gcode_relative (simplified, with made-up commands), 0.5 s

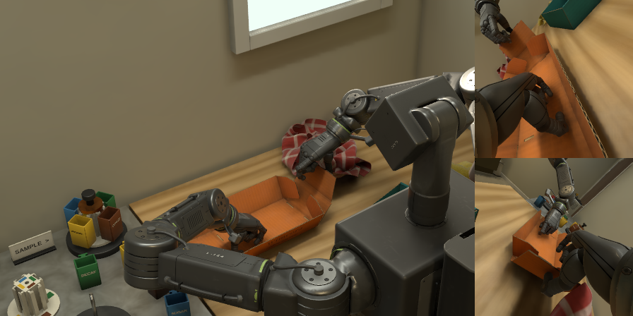R 531 -141 88, 3 24 -97, 9 97 24, 28, tips 13 11 90, 13 67 91, 5 36 62, -8 34 56, -18 33 50. L 502 64 -1, 1 -1 -100, -14 99 -1, 23, tips 16 -13 90, 14 -61 91, 5 -36 62, -8 -34 55, -18 -33 50. Base. Camera -640 782 1186, 70 -43 -57, -55 -83 -5

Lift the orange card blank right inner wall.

T1 G91 G1 X1.0 Y47.3 Z18.6 A-0.2 B0.0 C0.0 S28.0
T2 G91 G1 X0.1 Y0.4 Z-0.1 A0.0 B0.0 C0.0 S32.9
T2 M100 (index) -0.1 -1.0 0.0
